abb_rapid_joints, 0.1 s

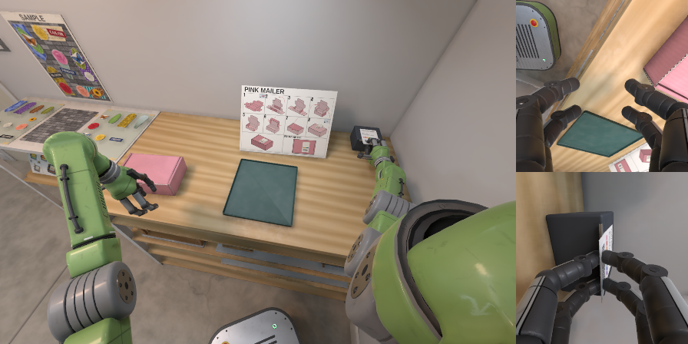R joints 55 35 24 12 111 -30 -102, 606 -755 897, 86 -47 -21, 18 -10 98, 0, tips 18 -6 145, 18 6 146, -18 6 145, -18 -5 146. L joints 7 0 83 34 79 -152 -114, 552 189 984, 4 -24 -97, 100 5 3, 50, tips 18 33 147, 18 -33 146, -18 -33 146, -18 33 147. Torso joints 694. Base. Head -19 50. Camera 107 -27 1537, 61 -21 -77, -32 -95 0
T_ROB_R: MoveAbsJ [54.8,35.2,23.7,11.8,110.7,-30.0,-102.4], vmax, fine, tool0;
T_ROB_R: g_MoveTo 0.0;
T_ROB_R: Set_thumb [18.1,-5.7,145.4];
T_ROB_R: Set_index [18.4,6.0,145.6];
T_ROB_R: Set_middle [-18.4,6.1,145.3];
T_ROB_R: Set_ring [-18.4,-5.0,145.6];
T_ROB_L: MoveAbsJ [6.7,0.0,82.7,33.5,79.0,-151.8,-114.3], vmax, fine, tool0;
T_ROB_L: g_MoveTo 49.7;
T_ROB_L: Set_thumb [18.1,32.8,146.8];
T_ROB_L: Set_index [18.4,-32.9,146.4];
T_ROB_L: Set_middle [-18.4,-32.5,146.3];
T_ROB_L: Set_ring [-18.4,32.9,146.7];
Set_torso [694.0];
Set_base [0.0,0.0,0.0];
Set_head [-18.9,49.8];

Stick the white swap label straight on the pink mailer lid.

T_ROB_R: MoveAbsJ [54.8,31.7,28.3,13.5,104.5,-29.4,-96.0], vmax, fine, tool0;
T_ROB_R: Set_thumb [18.1,6.8,138.7];
T_ROB_R: Set_index [18.4,-14.5,134.7];
T_ROB_R: Set_middle [-18.4,-14.6,134.8];
T_ROB_R: Set_ring [-18.4,14.3,134.7];
T_ROB_L: MoveAbsJ [6.8,-0.2,83.5,32.8,78.7,-151.4,-114.7], vmax, fine, tool0;
T_ROB_L: g_MoveTo 50.0;
T_ROB_L: Set_thumb [18.1,33.0,146.9];
T_ROB_L: Set_index [18.4,-33.2,146.4];
T_ROB_L: Set_middle [-18.4,-32.8,146.3];
T_ROB_L: Set_ring [-18.4,32.7,146.8];
Set_torso [693.2];
Set_base [0.1,0.1,0.0];
Set_head [-18.8,49.8];
